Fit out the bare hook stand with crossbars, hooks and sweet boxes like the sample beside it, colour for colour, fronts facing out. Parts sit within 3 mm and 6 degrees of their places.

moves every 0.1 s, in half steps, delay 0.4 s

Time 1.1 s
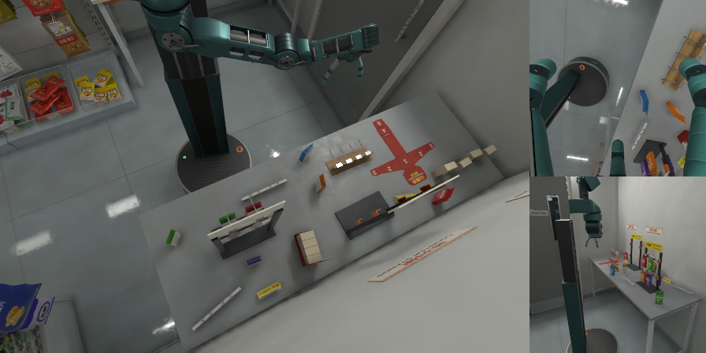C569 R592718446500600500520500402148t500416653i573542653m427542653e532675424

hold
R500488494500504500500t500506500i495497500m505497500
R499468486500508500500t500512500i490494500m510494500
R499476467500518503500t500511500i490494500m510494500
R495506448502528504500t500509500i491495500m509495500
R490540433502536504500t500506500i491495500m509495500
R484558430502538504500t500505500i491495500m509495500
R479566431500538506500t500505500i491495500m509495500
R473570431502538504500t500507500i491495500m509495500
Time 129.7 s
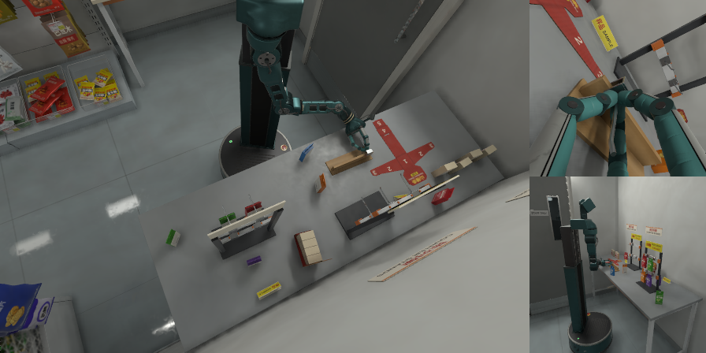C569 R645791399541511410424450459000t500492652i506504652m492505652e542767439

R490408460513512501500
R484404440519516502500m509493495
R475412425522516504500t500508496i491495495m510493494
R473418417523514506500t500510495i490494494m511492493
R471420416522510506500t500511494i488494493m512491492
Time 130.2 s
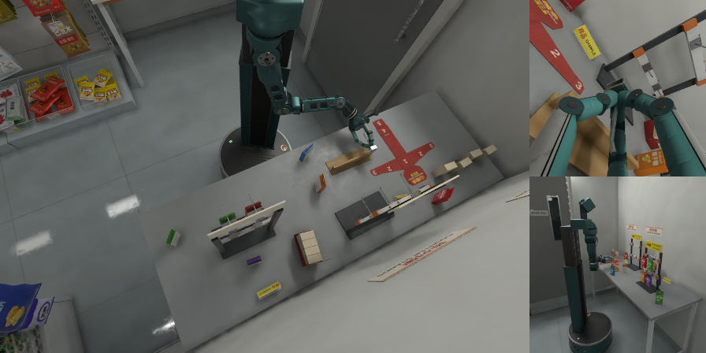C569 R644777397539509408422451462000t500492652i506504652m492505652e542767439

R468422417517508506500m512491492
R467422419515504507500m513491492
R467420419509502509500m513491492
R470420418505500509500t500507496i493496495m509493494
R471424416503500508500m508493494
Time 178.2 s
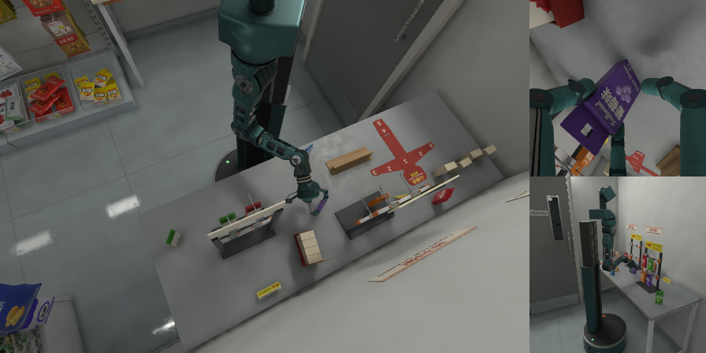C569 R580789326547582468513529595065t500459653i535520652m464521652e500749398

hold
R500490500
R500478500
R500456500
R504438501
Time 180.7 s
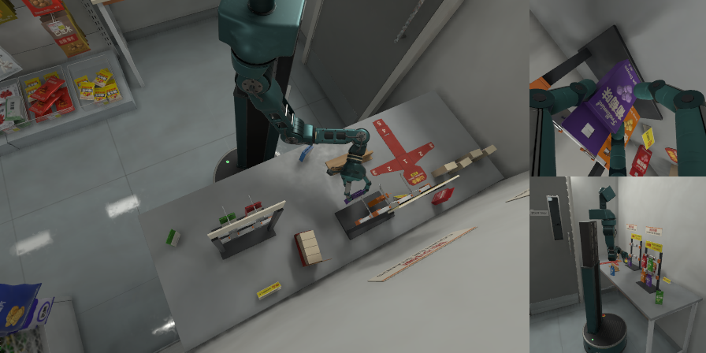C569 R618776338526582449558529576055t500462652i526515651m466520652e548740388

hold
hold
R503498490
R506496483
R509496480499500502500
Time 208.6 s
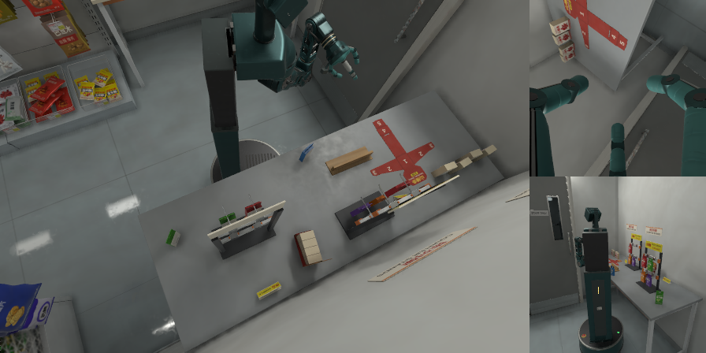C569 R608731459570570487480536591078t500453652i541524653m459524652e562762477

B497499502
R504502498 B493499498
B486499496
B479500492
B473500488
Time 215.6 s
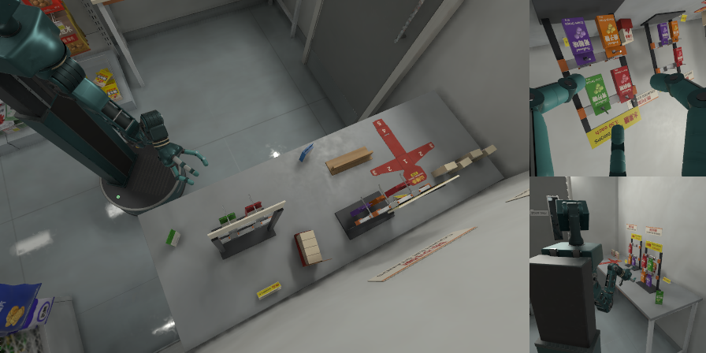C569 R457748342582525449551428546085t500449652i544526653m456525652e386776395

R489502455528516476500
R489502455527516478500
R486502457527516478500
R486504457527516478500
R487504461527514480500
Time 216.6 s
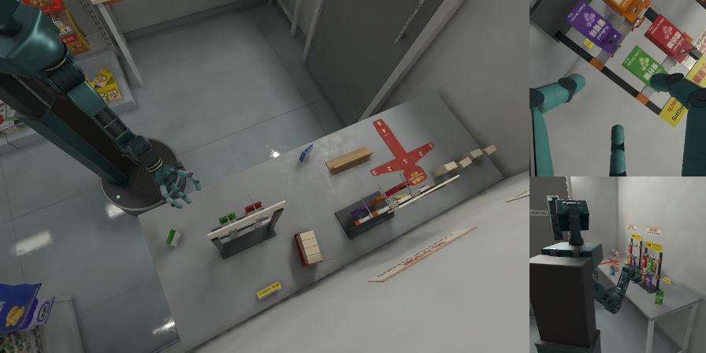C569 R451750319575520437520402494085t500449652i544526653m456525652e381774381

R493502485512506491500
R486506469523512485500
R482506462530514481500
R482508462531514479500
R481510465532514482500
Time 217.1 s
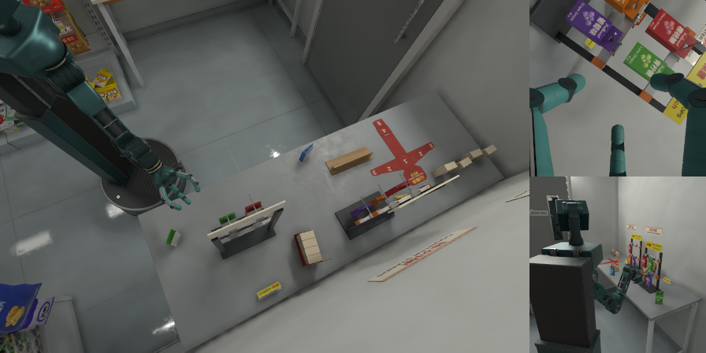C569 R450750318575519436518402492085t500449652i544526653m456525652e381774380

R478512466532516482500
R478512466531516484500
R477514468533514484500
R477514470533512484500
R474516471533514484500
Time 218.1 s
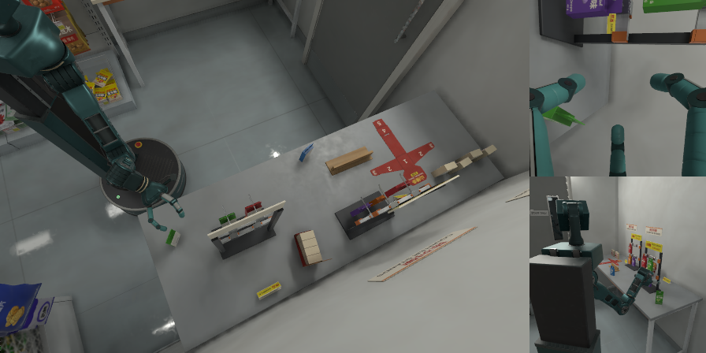C569 R439756301565535433481422440085t500449652i544526653m456525652e374770368

R470520483536512490500
R469520485536512490500
R471520487536512490500
R472520490536510490500
R472520490538510490500
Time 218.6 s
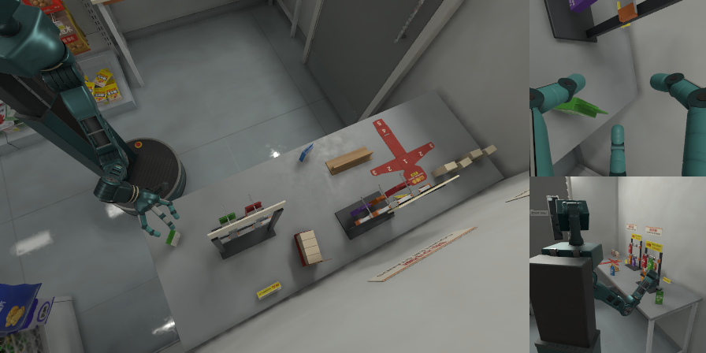C569 R432762295563549440466447422085t500449652i544526653m456525652e369768362

R469518491538510490500
R470518493538510490500
R472518496536508490500
R472516496536508490500
R472516496537508492500
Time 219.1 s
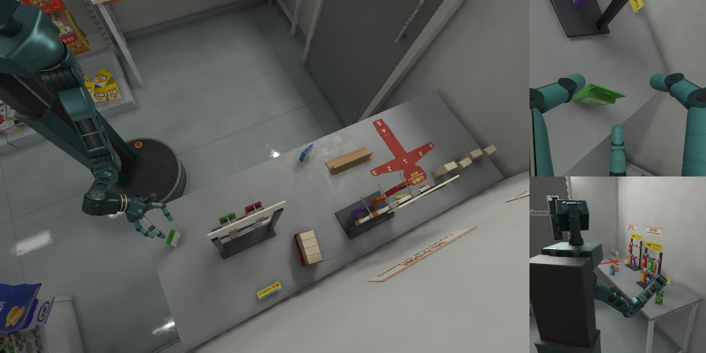C569 R425767293562562452455478414085t500449652i544526653m456525652e364766357

R474518497538508490500
R477520498538508490500
R482522498536508490500
R495526496528506493500
R505530498519504494500
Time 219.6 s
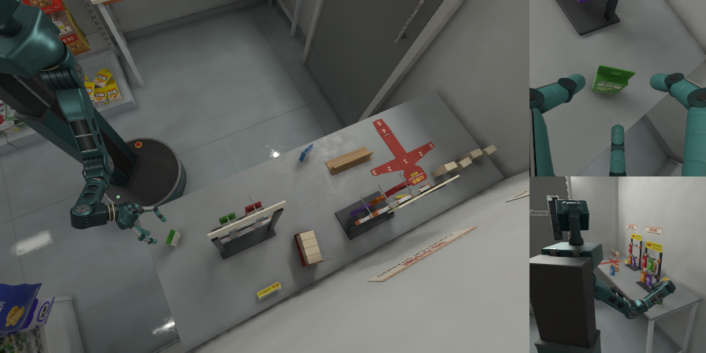C569 R417772292565570469448511416085t500449652i544526653m456525652e358763353

R509520499
hold
hold
hold
R516518497
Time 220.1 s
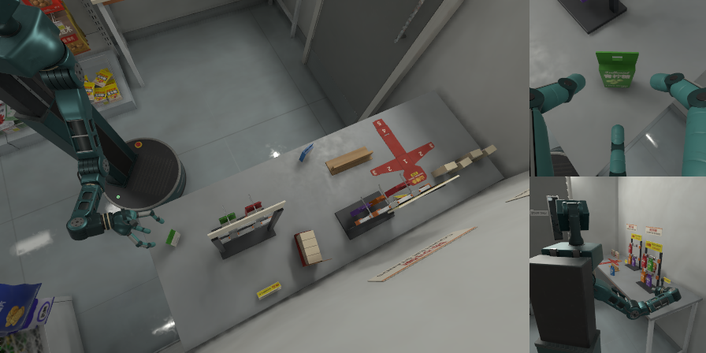C569 R415779292569571483445535424085t500449652i544526653m456525652e355762351

R534534493500502500500
R544544490
R542542490
R535534491
R525524494
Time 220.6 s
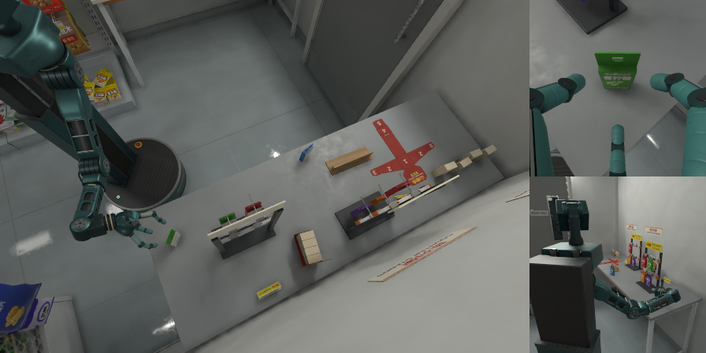C569 R418781291569570483445535424085t500449652i544526653m456525652e355762351

R511512498
hold
R500500500
hold
Rt500503500i498499500m502499500
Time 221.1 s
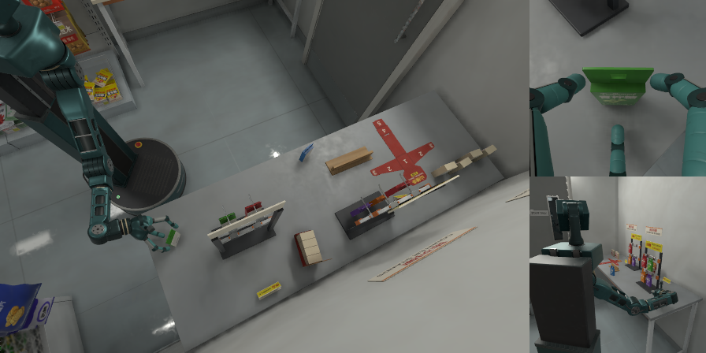C569 R427790289569571483444535425085t500449652i544526653m456525652e360759350

Rt500509500i493496500m507496500
Rt500512500i490494500m510494500
Rt500512500i490494500m510494500
Rt500502500i497499500m502499500
Rt500504499i493496498m506496499
Rt500506498i491495497m507496498
hold
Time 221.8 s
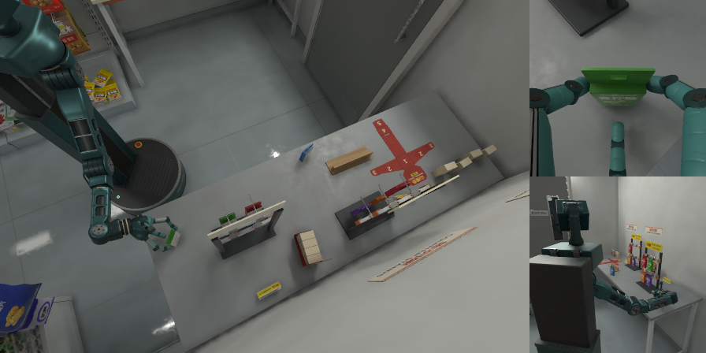C569 R427790289569571482444535425068t500459652i537522653m463521652e360759350

Rt500508498i492495498m506497498
Rt500508499
Rm502499500
R500498500t500507499
R500490500
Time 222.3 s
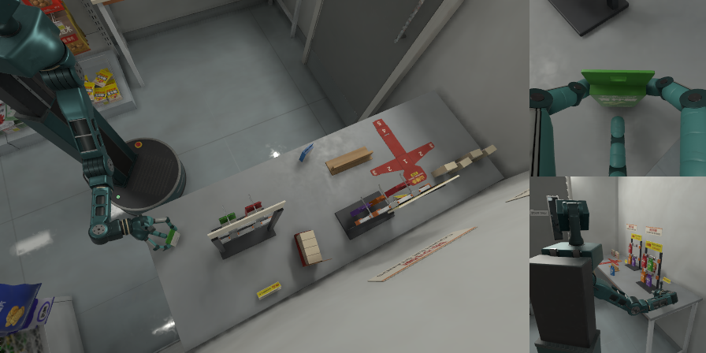C569 R427790289569571482444535425057t500461652i534520652m472516651e360759350

R500478500
R500456500
R503436503500502500500
R518418515501506503500
R534416534504512506500
R552430557504520506500
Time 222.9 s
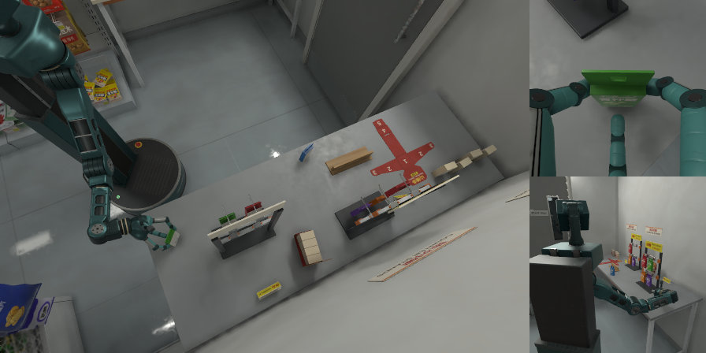C569 R427787289569571482444535425055t500462652i534520652m474515650e360759350

R561452578504526506500
R560462592504530501500
R550462597503532499500
R538458599502534494500
R531452601501534492500
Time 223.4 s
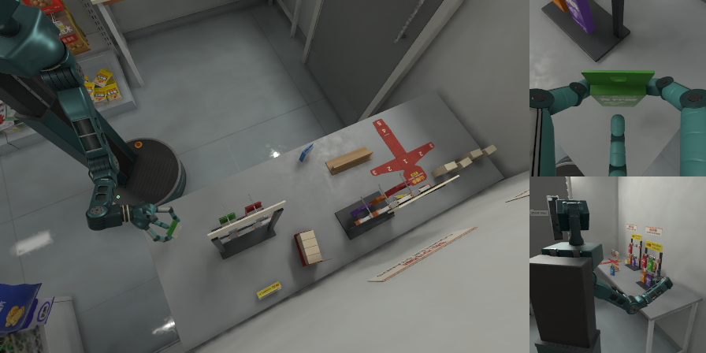C569 R434769297564574477435535432055t500462652i534520652m474515650e365761352

R523450600500534489500
R517448600498532487500
R512448600497532484500
R511450600499530485500
R508460584500524487500
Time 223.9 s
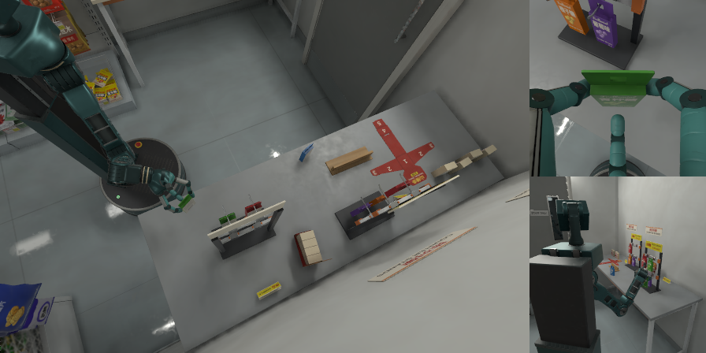C569 R445758322556573460419538455055t500462652i534520652m474515650e373772370

R503474561500516489500
R502488530500508494500
hold
hold
hold
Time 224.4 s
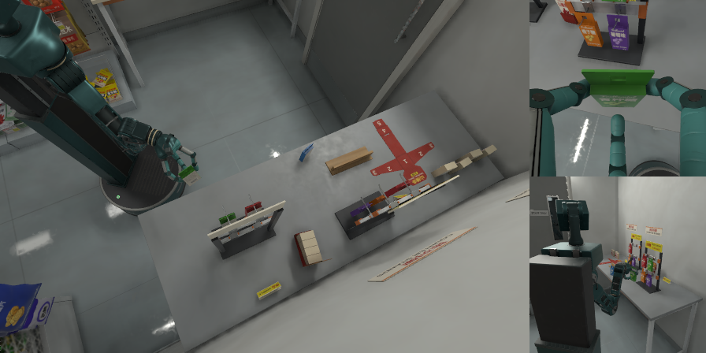C569 R448746345553565446416548475055t500462652i534520652m474515650e380777386

hold
hold
B502500500
B508500501
R500500500 B518500503
B528500505
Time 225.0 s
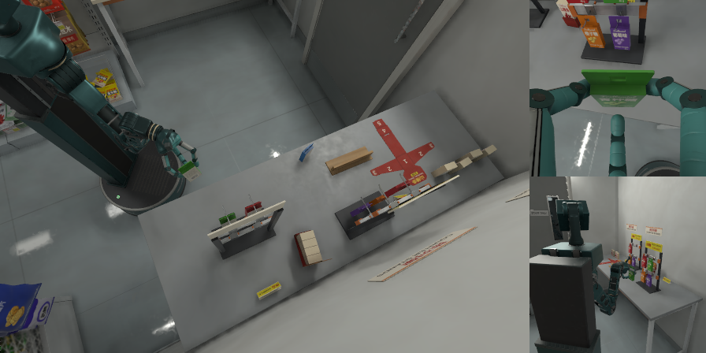C569 R448745347553564445416549477055t500462652i534520652m474515650e381777389

B537500506
B545500507
B552500509
B559501510
B564501511
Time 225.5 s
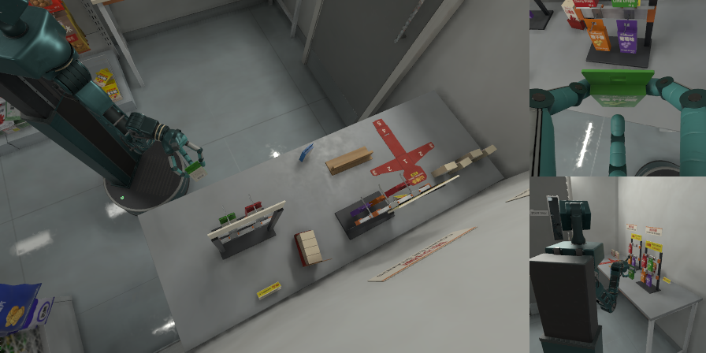C569 R456745347554564445417550476055t500462652i534520652m474515650e387777388

B569501510
B572501510
Ri493494499 B573501511
B573501511
B572501511
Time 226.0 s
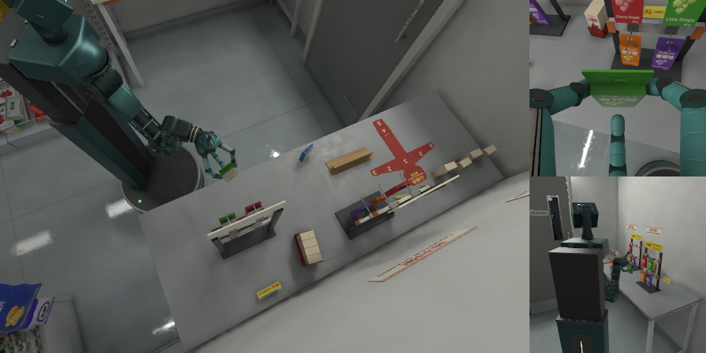C569 R488745347556564447417549473055t500462652i534520652m474515650e415777386

B570501511
B567501510
B562500509
B556500509
B548500509
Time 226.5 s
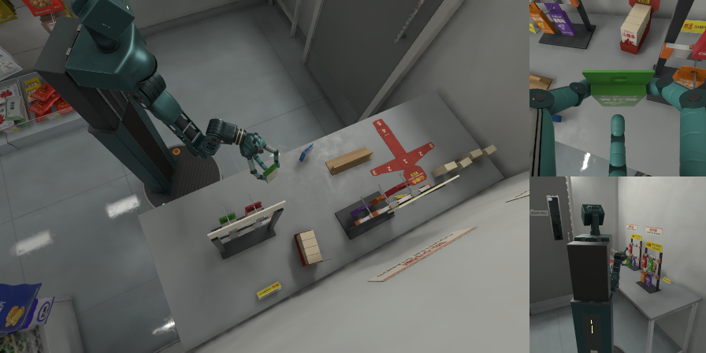C569 R528745349558564450418549470055t500462652i535520653m474515650e454777385

B541500508
B532500505
B523500504
B514500503
hold
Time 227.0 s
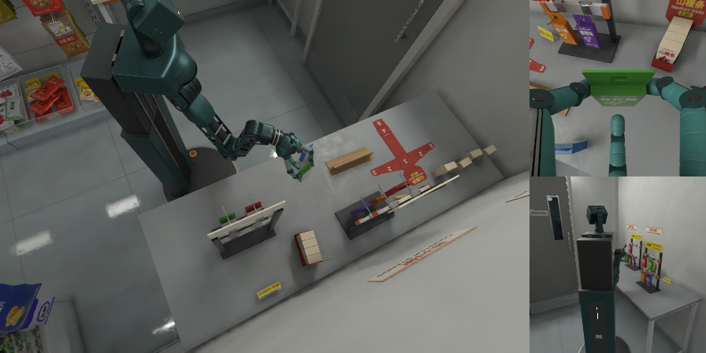C569 R559745351559565452419549467055t500462652i535520653m474515650e485777384

hold
hold
hold
hold
R527498496499506506500
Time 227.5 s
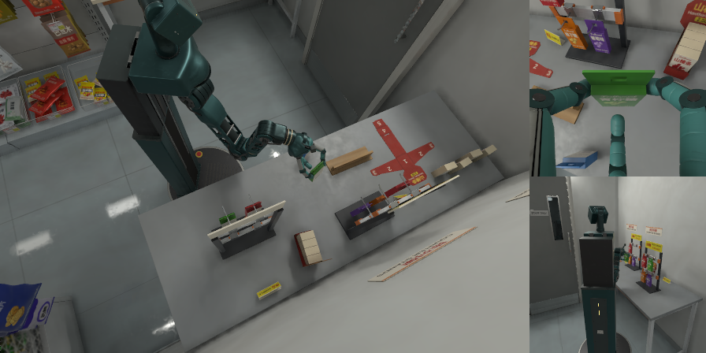C569 R568745352559565452420549466055t500462652i535520653m474515650e496777384

R554492492499510511500
R581488488501516516500
R596486484502520517500
R603484483503522515500
R605482484503522513500
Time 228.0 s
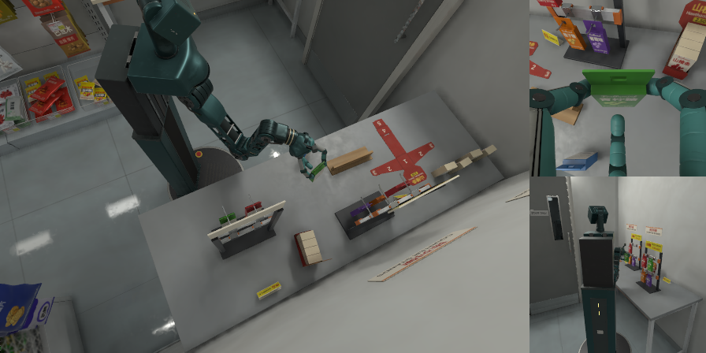C569 R571745351557566450418547468055t500462652i535520653m474515650e497776385

R603480488501520507500
R602478490496518503500
R600478482494512499500
R593480472490508497500
R569488462
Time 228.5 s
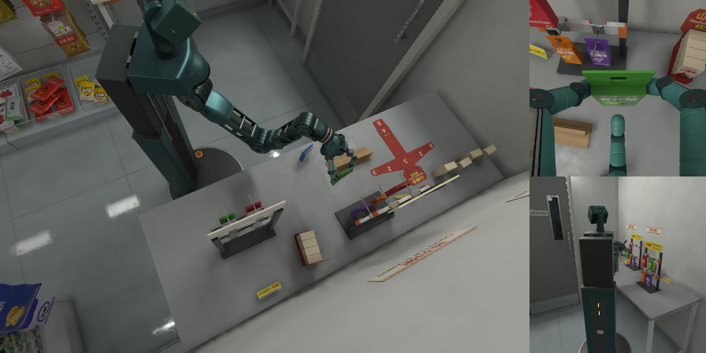C569 R595741347537574444408535485055t500462652i535520653m474515650e518761386

R543494461
R519498472499500497500
hold
hold
hold
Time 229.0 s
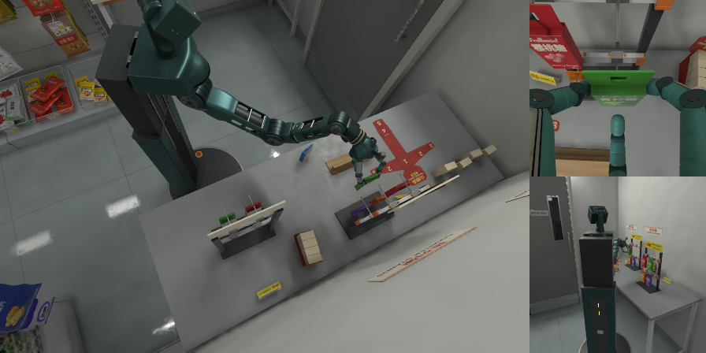C569 R617737340531571437406534492055t500462652i535520653m474515650e530743387

R501498494499498497500
R505496487498498495500
R507498481
R510500480
R512504477
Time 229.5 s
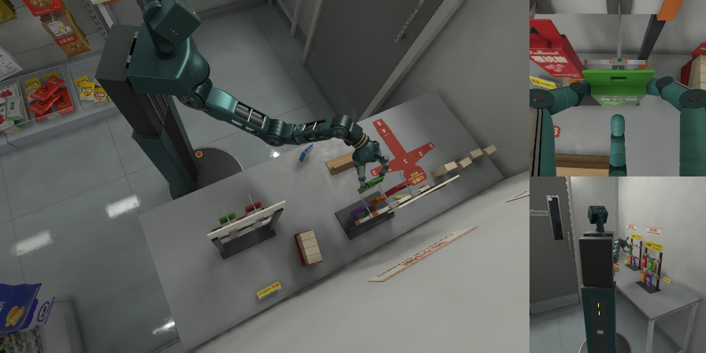C569 R618737338532571437407535491055t500462652i535520653m474515650e531741385

R515508472
R517508468
R517502468
R516502470
R513502475
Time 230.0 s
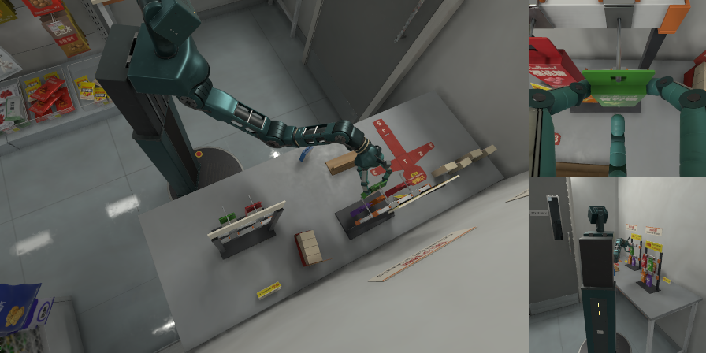C569 R621737332534570437408537491055t500462652i535520653m474515650e531739383

R508504484
R503504495
R500502500
hold
R500500500
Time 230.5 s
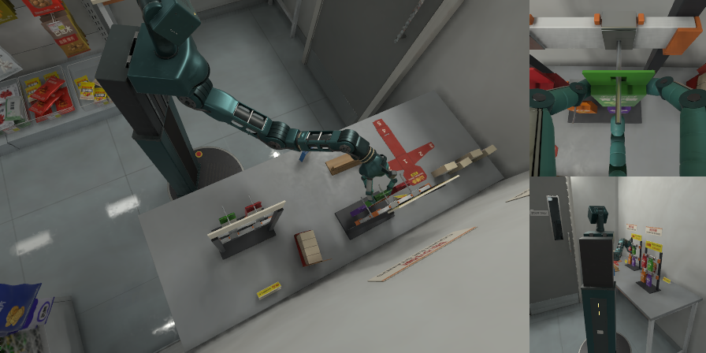C569 R625739325534570437408537491055t500462652i535520653m474515650e532734379

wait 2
R500496500
hold
R499496502501502503500
R499498502503502504500
R500500500
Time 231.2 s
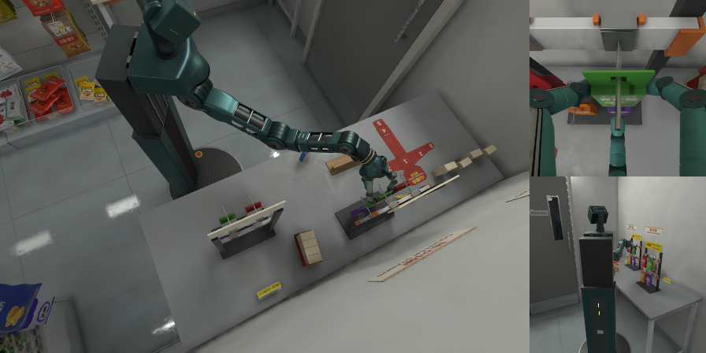C569 R625739324534570437408537490055t500462652i535520653m474515650e532734378

R498506499
hold
hold
hold
Rt500504499i496497499
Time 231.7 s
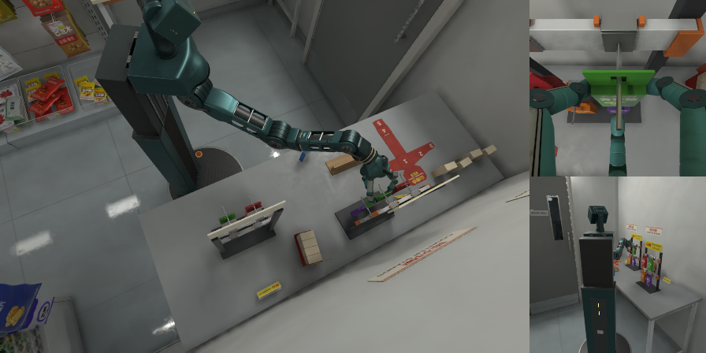C569 R625739324533571437407536492055t500462652i535520653m474515650e533732378

Rt500499500i499500500
Ri501500500m499501500
Rt500498500i501501500m498501500
Rt500498500i502501500m497502500
Rt500497500i502501500m497502500
Rt500492500i507504500m489506501
Rt500494500i506503500m489507502
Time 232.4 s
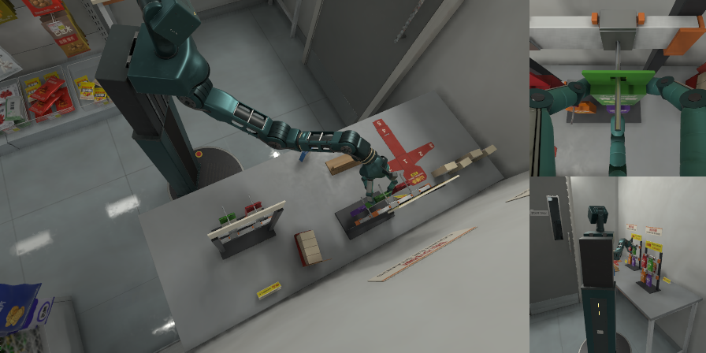C569 R625739324533571437407536492058t500460652i536521653m474515651e533732378

Ri503502500
Rm495503501
R498498504m497502500
R494492512
R485482528
R477472544
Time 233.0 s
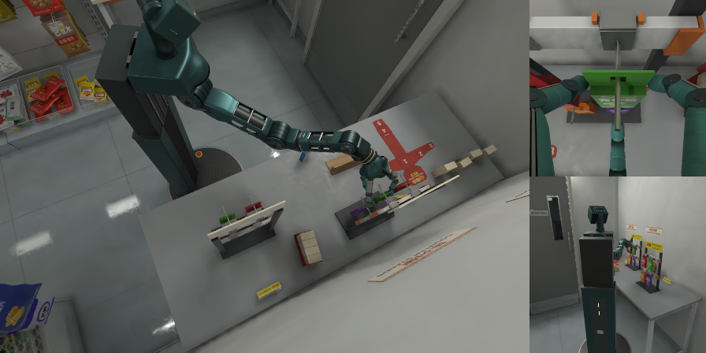C569 R625739324533571437407536492076t500453652i542524653m462522652e533732378

R472464555
R468462562
R465468568
R461484576
R463498571
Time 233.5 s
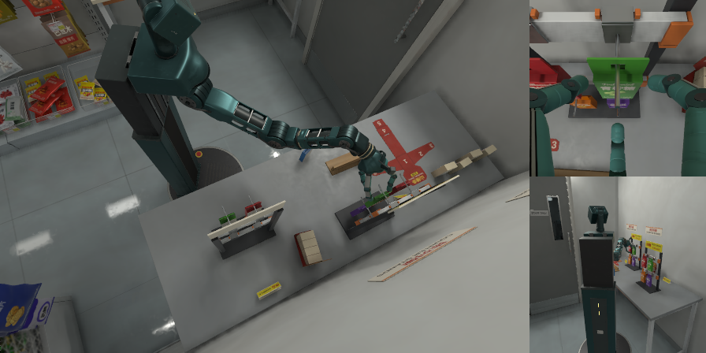C569 R622736330533571437407536492078t500453652i542524653m459524652e532735381

R472502555
R483500532
R494500512
hold
hold
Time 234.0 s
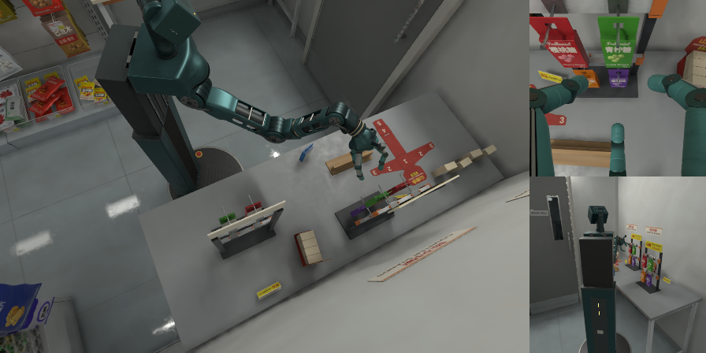C569 R613730347533571437407536491078t500453652i542524653m459524652e531742390

hold
hold
hold
hold
hold
